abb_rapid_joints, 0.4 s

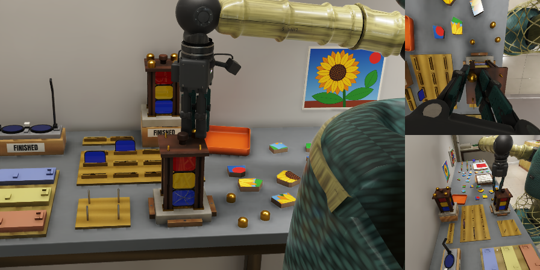R joints 104 10 96 102 105 96 -157, 583 197 980, 0 0 -100, -94 35 0, 24. Torso joints 481. Base. Camera -481 383 1426, 90 -17 -40, -17 -98 3
MoveAbsJ [103.5,10.4,96.4,101.9,105.1,95.9,-156.7], vmax, fine, tool0;
g_MoveTo 24.5;
Set_torso [481.2];
Set_base [0.0,0.0,0.0];

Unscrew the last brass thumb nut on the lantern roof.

MoveAbsJ [107.2,10.5,94.2,101.4,108.2,93.7,-119.7], vmax, fine, tool0;
Set_base [0.1,0.0,0.0];
